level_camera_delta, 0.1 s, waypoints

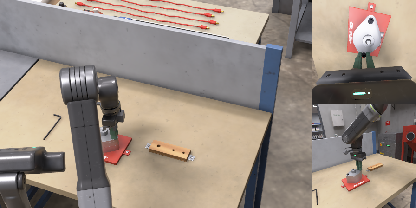R -217 1357 1346, 1 100 0, 13 0 99, 12. Base. Camera 1443, -3 67 74, 100 5 0

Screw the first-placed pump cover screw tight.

R500500501501578500488 B500501500
